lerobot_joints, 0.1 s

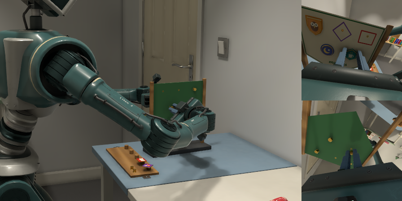R joints 48 36 -58 81 -32 53 -132, 508 -30 173, 2 100 -1, -76 1 -64, 10. L joints 46 32 -51 78 141 -58 -88, 510 20 179, -2 -100 0, -100 2 0, 32. Torso joints 364. Base. Camera -292 -1390 522, 45 87 -20, 89 -46 1
{"right_j1.pos": 48.2, "right_j2.pos": 36.4, "right_j3.pos": -58.2, "right_j4.pos": 81.1, "right_j5.pos": -32.0, "right_j6.pos": 53.1, "right_j7.pos": -131.7, "right_grip.pos": 9, "left_j1.pos": 46.1, "left_j2.pos": 31.6, "left_j3.pos": -51.5, "left_j4.pos": 78.2, "left_j5.pos": 140.8, "left_j6.pos": -58.4, "left_j7.pos": -87.5, "left_grip.pos": 29, "t1.pos": 363.9, "forward.pos": 0.0, "left.pos": 0.0, "turn_left.pos": 0.0}

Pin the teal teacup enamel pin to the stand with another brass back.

{"right_j1.pos": 48.4, "right_j2.pos": 35.2, "right_j3.pos": -58.6, "right_j4.pos": 80.7, "right_j5.pos": -32.5, "right_j6.pos": 52.4, "right_j7.pos": -131.6, "right_grip.pos": 0, "left_j1.pos": 46.1, "left_j2.pos": 31.7, "left_j3.pos": -51.5, "left_j4.pos": 78.2, "left_j5.pos": 140.8, "left_j6.pos": -58.3, "left_j7.pos": -87.5, "left_grip.pos": 0, "t1.pos": 363.9, "forward.pos": -0.1, "left.pos": 0.0, "turn_left.pos": 0.0}
